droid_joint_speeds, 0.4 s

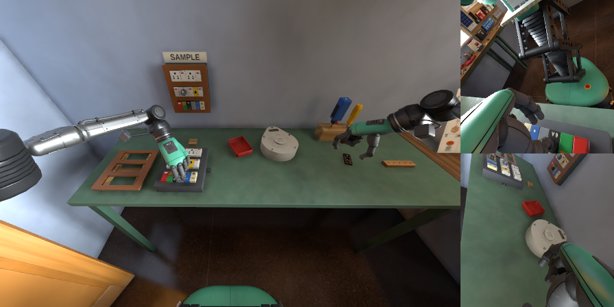R joints 118 72 -124 78 130 -57 -59, 524 -416 168, -2 -1 -100, 64 77 -3, 43, tips 15 7 119, 15 86 119, 6 44 74, -10 40 66, -22 39 59. L joints 89 38 -99 65 124 -91 -116, 490 199 83, 0 1 -100, 77 64 0, 27, tips 15 -26 125, 24 -68 125, 7 -68 126, -10 -40 66, -21 -39 60. Torso joints 261. Base. Head 0 38. Camera 132 0 538, 72 0 -69, 0 -100 0

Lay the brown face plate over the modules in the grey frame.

[0.00, 0.00, 0.00, 0.00, 0.00, 0.00, 0.00, 0.56, 0.000, 0.000, 0.000, 0.000, 0.000, 0.000, 0.000, 0.000, 0.000, 0.000, 0.000, 0.000, 0.000, 0.000, 0.000, 0.11, 0.07, 0.09, 0.11, 0.01, -0.12, 0.12, 0.71, 0.001, 0.000, -0.001, 0.000, 0.000, 0.000, 0.000, 0.000, 0.000, 0.000, 0.000, 0.000, 0.000, 0.000, 0.000, 0.001, 0.000, 0.000, 0.000, 0.00, 0.00]
